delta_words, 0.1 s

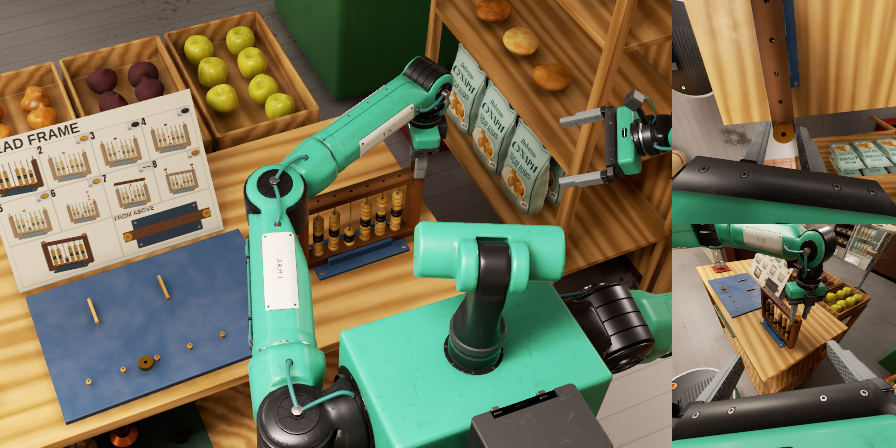R 426 1229 1244, -84 50 22, 11 -25 96, 110. L 185 1387 1364, 0 100 0, -12 0 99, 35. Base. Camera 1588, 2 75 66, 100 -2 0

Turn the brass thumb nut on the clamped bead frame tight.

R right 0 tipaway 0 L right 0 ccw 20 B500500500
